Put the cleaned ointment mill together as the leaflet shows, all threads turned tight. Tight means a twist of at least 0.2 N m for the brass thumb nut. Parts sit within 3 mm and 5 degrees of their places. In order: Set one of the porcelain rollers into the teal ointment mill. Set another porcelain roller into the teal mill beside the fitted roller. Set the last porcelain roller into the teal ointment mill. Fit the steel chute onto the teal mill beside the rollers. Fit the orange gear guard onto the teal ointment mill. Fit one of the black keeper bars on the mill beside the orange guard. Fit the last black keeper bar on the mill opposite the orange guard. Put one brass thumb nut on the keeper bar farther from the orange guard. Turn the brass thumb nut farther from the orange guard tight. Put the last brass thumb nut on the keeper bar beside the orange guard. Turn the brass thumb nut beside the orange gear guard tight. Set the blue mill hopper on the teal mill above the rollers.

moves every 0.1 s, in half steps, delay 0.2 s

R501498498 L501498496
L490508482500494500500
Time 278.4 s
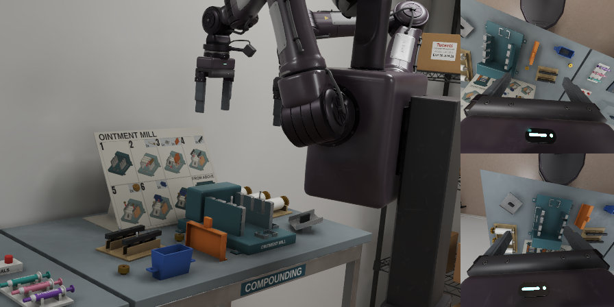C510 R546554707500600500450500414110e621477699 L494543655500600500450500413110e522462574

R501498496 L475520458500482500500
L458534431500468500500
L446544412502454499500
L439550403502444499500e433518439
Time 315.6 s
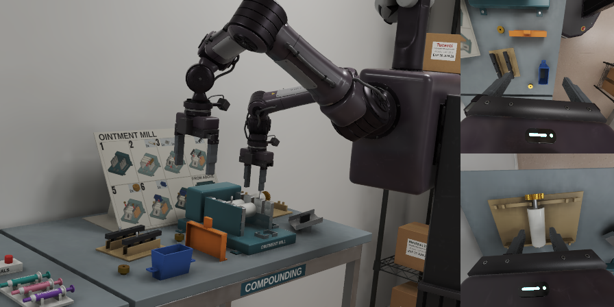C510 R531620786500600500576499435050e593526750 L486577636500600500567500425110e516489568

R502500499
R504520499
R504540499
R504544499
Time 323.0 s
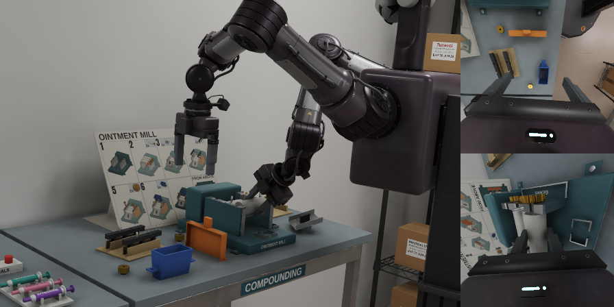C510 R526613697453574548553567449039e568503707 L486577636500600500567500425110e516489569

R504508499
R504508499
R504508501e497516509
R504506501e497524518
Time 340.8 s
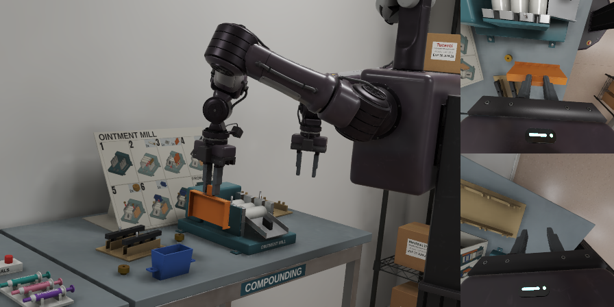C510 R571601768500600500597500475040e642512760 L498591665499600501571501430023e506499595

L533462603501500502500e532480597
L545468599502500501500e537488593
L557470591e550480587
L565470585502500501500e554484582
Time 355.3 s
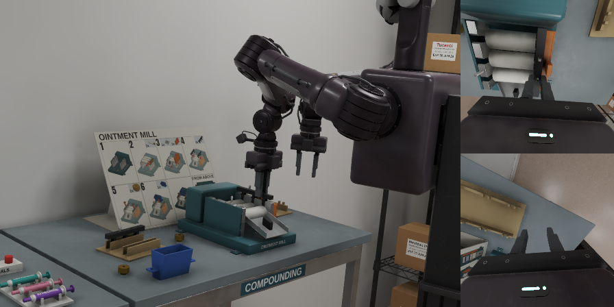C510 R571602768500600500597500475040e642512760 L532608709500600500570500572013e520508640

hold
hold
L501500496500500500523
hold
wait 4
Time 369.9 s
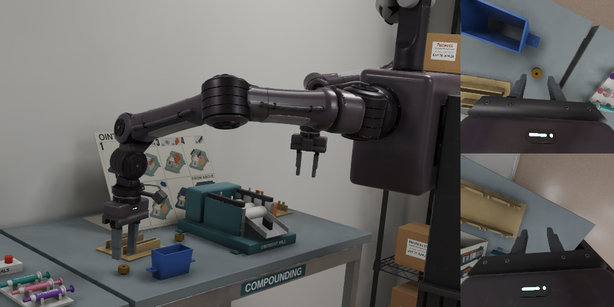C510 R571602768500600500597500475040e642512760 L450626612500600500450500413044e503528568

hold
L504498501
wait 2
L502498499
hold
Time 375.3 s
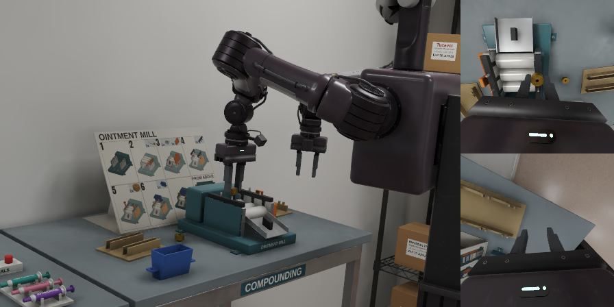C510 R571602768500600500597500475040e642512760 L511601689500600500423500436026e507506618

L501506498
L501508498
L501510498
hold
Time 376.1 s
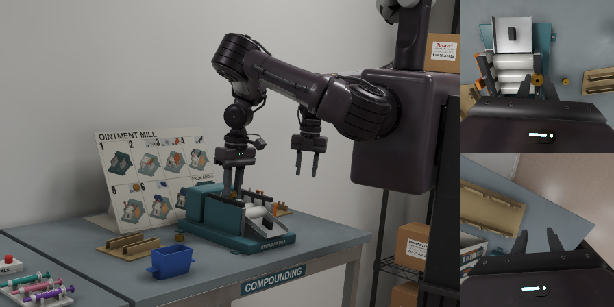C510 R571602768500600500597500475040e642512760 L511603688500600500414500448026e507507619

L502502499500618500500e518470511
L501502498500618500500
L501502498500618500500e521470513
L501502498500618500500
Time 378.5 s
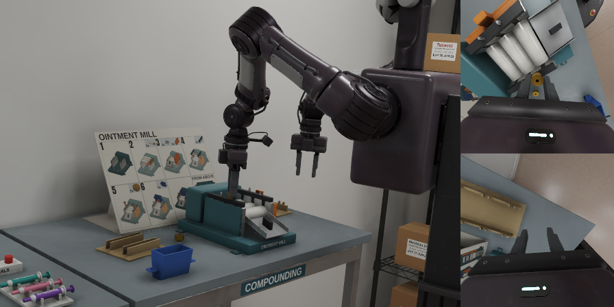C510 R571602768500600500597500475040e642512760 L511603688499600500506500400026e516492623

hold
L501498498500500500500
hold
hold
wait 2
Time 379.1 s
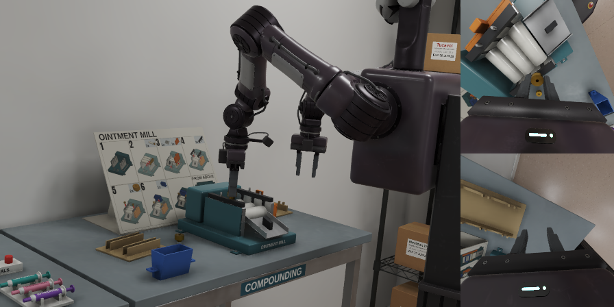C510 R571602768500600500597500475040e642512760 L511603688499600500504500400026e517492623

hold
hold
hold
L501498498500500500510
L501498498500500500507
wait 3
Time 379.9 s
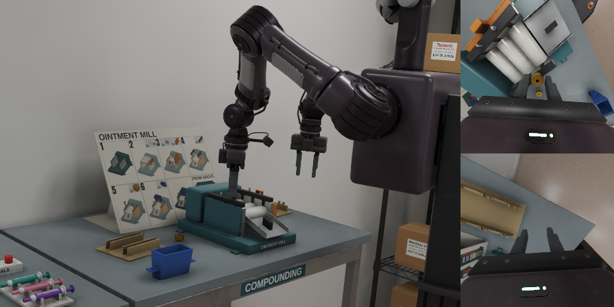C510 R571602768500600500597500475040e642512760 L511603689499600500504500400033e517492623

L501500496502468499500
L503502497502420499500
L503502497500392500500
L501500498500386500500
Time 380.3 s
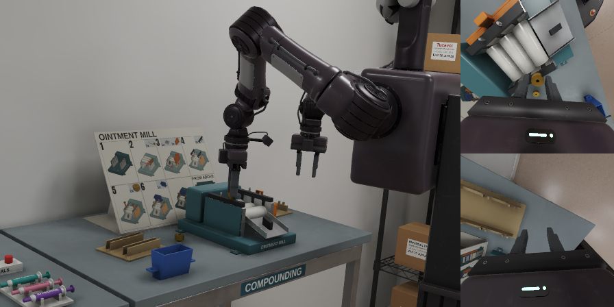C510 R571602768500600500597500475040e642512760 L511603688500600500532500405033e514495622

L501500498500384500500
L501500498500384500500
L501498496500384500500
L501498496502384499500e486528496
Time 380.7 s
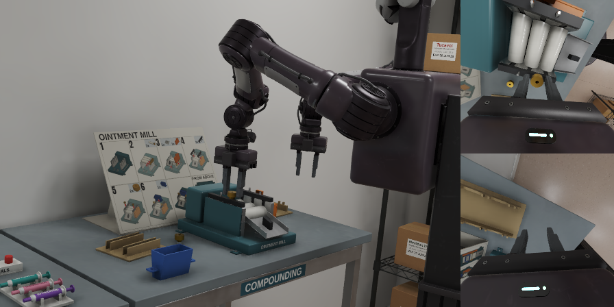C510 R571602768500600500597500475040e642512760 L512603689500600500594500465033e510502620

L501500498502384499500
L501500498500384500500
L501500496500384500500e495522504
L501498498500384500500e502504506
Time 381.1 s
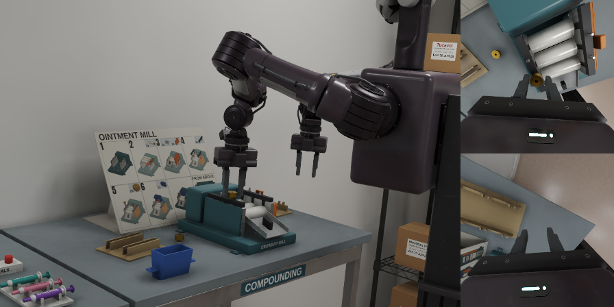C510 R571602768500600500597500475040e642512760 L511603689500600500586500552033e506508618

L501498498500384500500e502502506
L501498498500382500500e499506504
L501500496500382500500e502502506
L501500496500384500500e502502506
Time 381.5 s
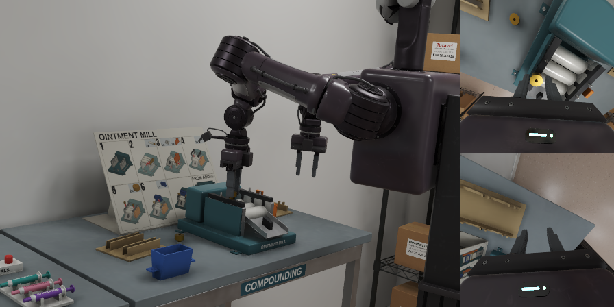C510 R571602768500600500597500475040e642512760 L512603689500600500513500599033e506509618

L501498496500384500500e502502506
L501498496500384500500e502502506
L501498498500384500500e502500508
L501498498500384500500e500506506
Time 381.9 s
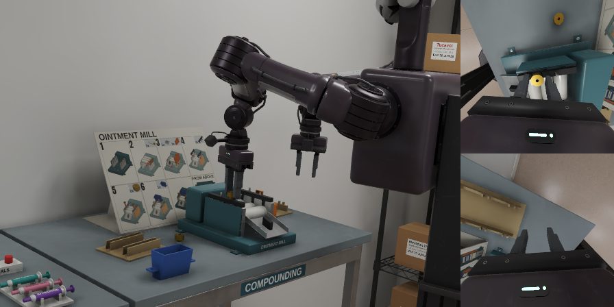C510 R571602768500600500597500475040e642512760 L511603688500600500431500572033e506509618

L501500496500384500500e501502504
L501500496500384500500e501502504
L501498498500384500500e502500506
L501498498502384499500
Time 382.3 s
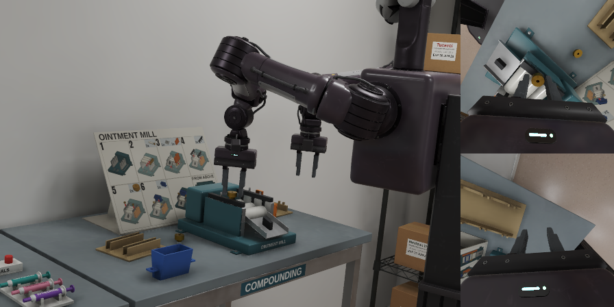C510 R571602768500600500597500475040e642512760 L511603688500600500400500492033e506509618

L501498498502414499500e496514501
L501500496500462500500
hold
L501498498500500500500
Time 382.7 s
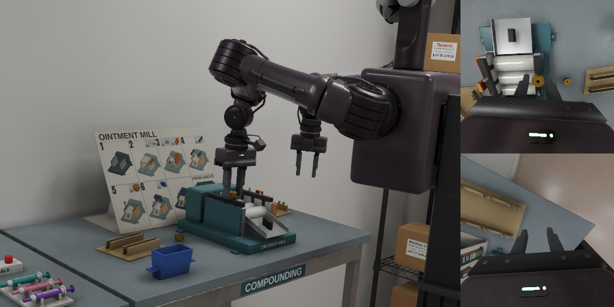C510 R571602768500600500597500475040e642512760 L511603688500600500423500436033e506511618

L501498498500500500485
hold
hold
hold
hold
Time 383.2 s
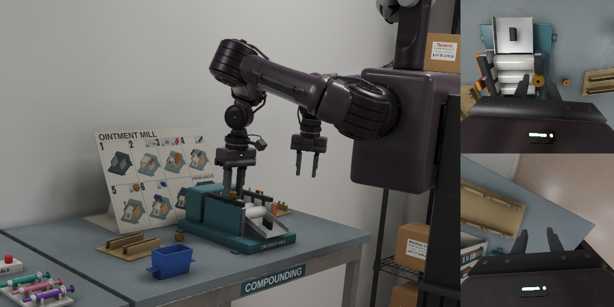C510 R571602768500600500597500475040e642512760 L512603689500600500424500436033e506511618

hold
hold
L504500499502532499500
L504500499502580499500
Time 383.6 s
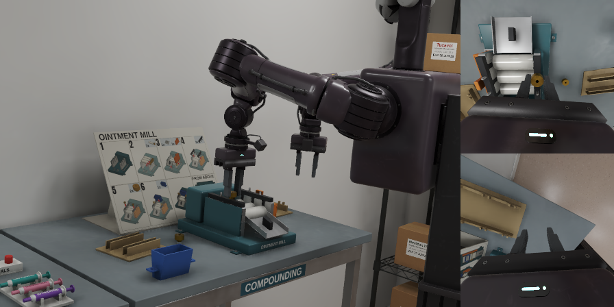C510 R571602768500600500597500476040e642512760 L511603688499600500424499435025e506511618

L504500499500608500500e511478509
L504500499499618498500
L504500499499620498500e516472512
L504500499500618500500
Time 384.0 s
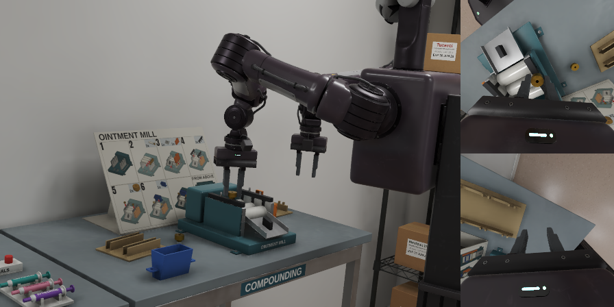C510 R571602768500600500597500475040e642512760 L511603688500600500400500502025e507506619

L504500499500618500500
L504500499500618500500e519470513
L504500499502618499500
L501500498500618500500
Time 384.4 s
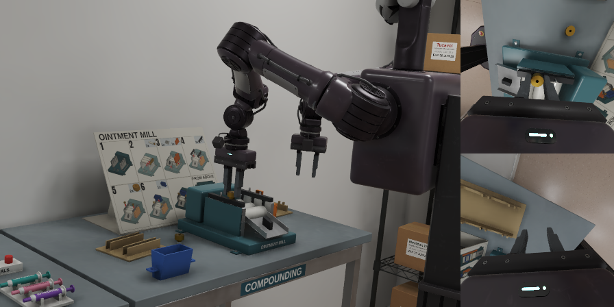C510 R571602768500600500597500475040e642512760 L511603689500600500439500579025e511500621

L501500498500618500500
L501498498500618500500
L502498499500616500500e506498506
L502498499500616500500e497508503
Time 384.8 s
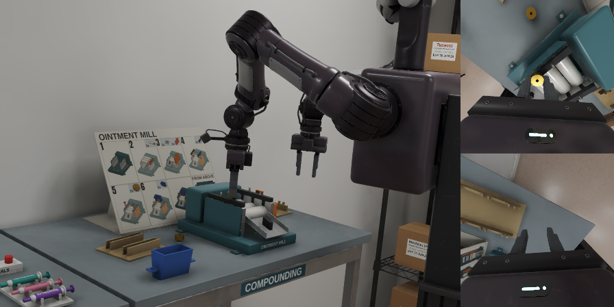C510 R571602768500600500597500475040e642512760 L511603688499600500525500597024e515494623

L502498499500616500500e497506505
L502498499500616500500e500504506
L502498499500616500500e499506504
L502498501500618500500e502504506
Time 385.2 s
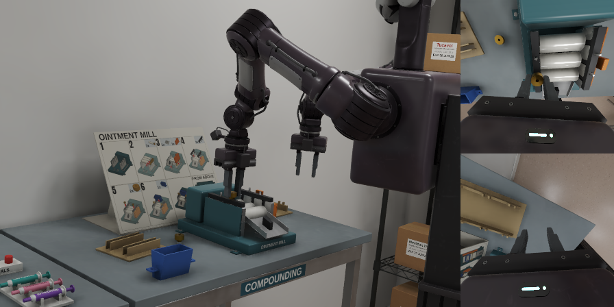C510 R571602768500600500597500475040e642512760 L511604688500600500591500541024e515494622

L502498501500618500500e505502509
L504498501500616500500e502504508
L504498501500616500500e500506506
L504498501500616500500e502502508
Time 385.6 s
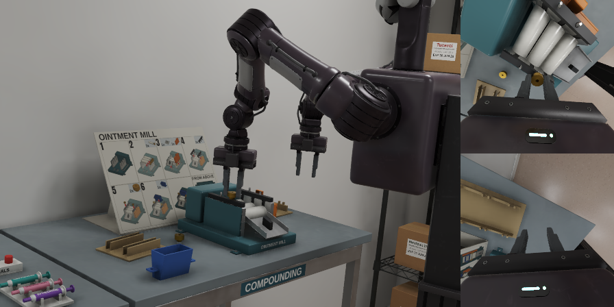C510 R571602768500600500597500476040e642512760 L511604688500600500589500455024e515494622

L504498501500616500500e502502508
L504500501500616500500
L506498498500586500500
L506498498500538500500
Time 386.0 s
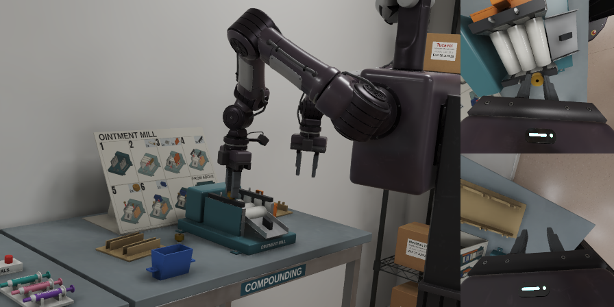C510 R571602768500600500597500475040e642512760 L511604688500600500521500402024e516493623

L506498498500510500500
hold
L501498498
hold
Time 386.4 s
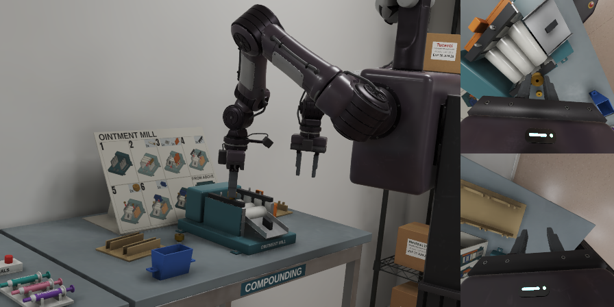C510 R571602768500600500597500475040e642512760 L511604688499600500504500400024e517492623

hold
hold
hold
L501498498500500500500
hold
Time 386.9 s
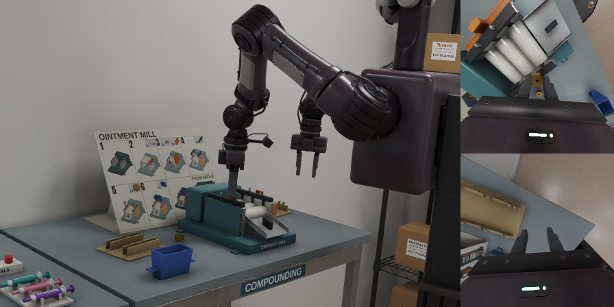C510 R571602768500600500597500475040e642512760 L511604688500600500503500400024e517492623

hold
hold
L501498496500500500510
L501498496500500500509
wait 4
L501500498500484500500
L504500499500440500500
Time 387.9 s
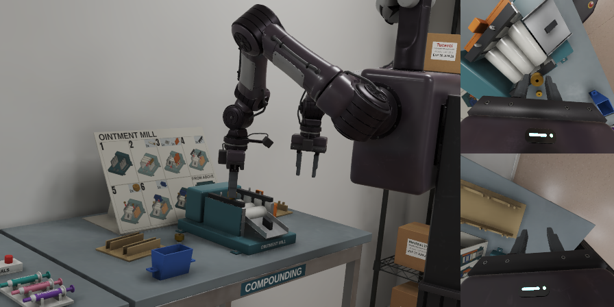C510 R571602768500600500597500475040e642512760 L511603688500600500503500400033e517492623

L504500499502400499500e467546489
L503500497502386499500
L501500496500384500500
L501498498500384500500
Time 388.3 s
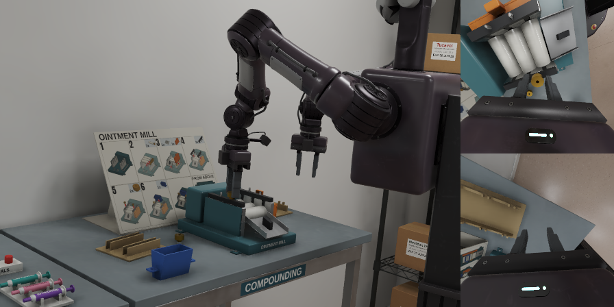C510 R571602768500600500597500475040e642512760 L512604689500600500554500416033e512499620

L501498498500384500500
L501498498500384500500
L501500498500384500500e492520500
L501500496500384500500
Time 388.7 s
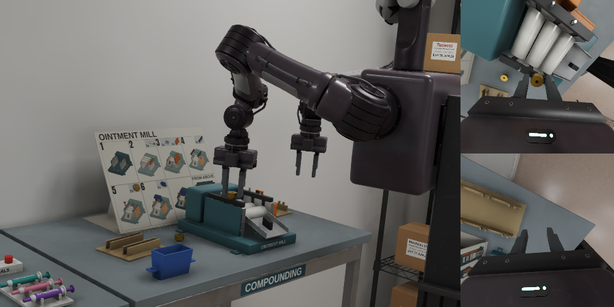C510 R571602768500600500597500475040e642512760 L512604689500600500599500489033e508506619

L501498496500384500500
L501500498500384500500e494520502
L501500498500384500500e502500506
L501498498501384502500e501500504
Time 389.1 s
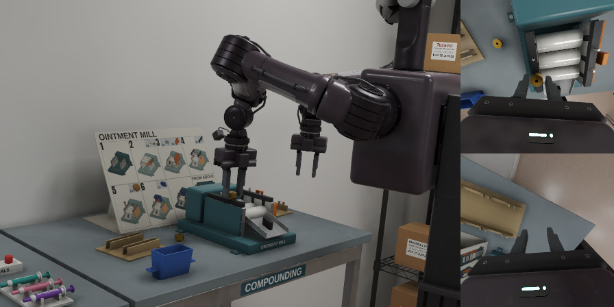C510 R571602768500600500597500475040e642512760 L511604688500600500570500571033e506510618

L501498498501384502500e504496505
L501500496500382500500
L501498496500384500500e501502504
L501500496502384499500e504496505
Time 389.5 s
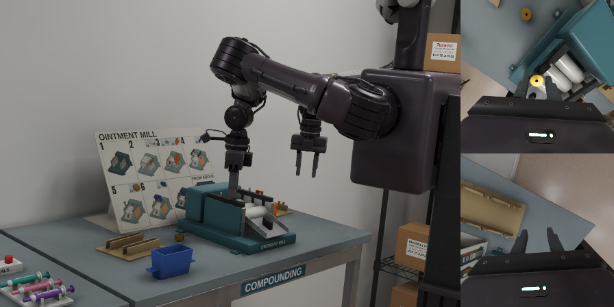C510 R571602768500600500597500475040e642512760 L511604689499600500489500599033e506510618

L501498498502384499500e501500504
L501498496500384500500e499506504
L501498498500384500500e502502506
L501500498500382500500e504496507
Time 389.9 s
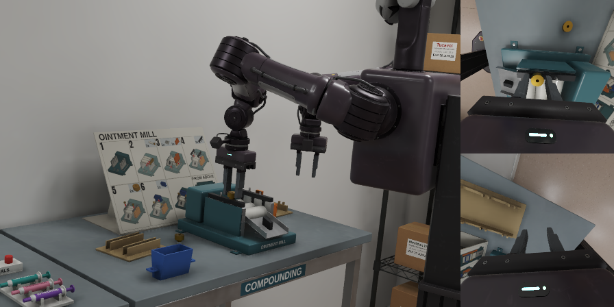C510 R571602768500600500597500476040e642512760 L511604688500600500416500554033e506510618

L501498498500382500500e501502504
L501498498502384499500e499506502
L501500496502400499500e501500504
L501498496500444500500
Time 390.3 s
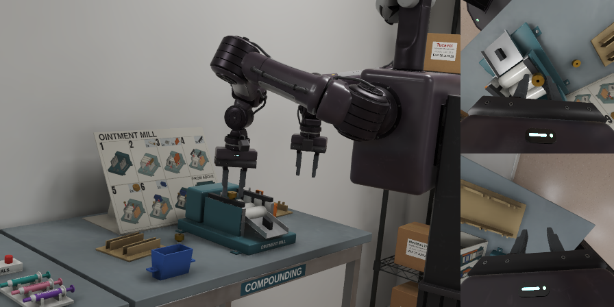C510 R571602768500600500597500475040e642512760 L512604689499600500406499467033e506510618

L501498496500482500500
hold
hold
hold
